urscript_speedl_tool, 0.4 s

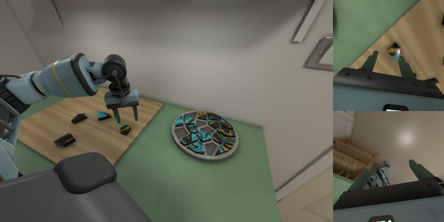R 459 280 -254, -1 100 0, 34 0 -94, 110. L -160 348 396, 0 100 0, -98 0 -21, 58. Base. Head 40 38. Camera 422, 0 61 79, 100 0 0

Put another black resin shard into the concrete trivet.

speedl(in_tool([0.000, 0.000, 0.000, 0.00, 0.00, 0.00]), a=5) # right
rq_move(0) # right
speedl(in_tool([-0.003, 0.035, 0.049, 0.00, -0.02, -0.02]), a=5) # left
rq_move(120) # left
set_base([0.000, 0.000, 0.000])
set_head([0.00, 0.00])
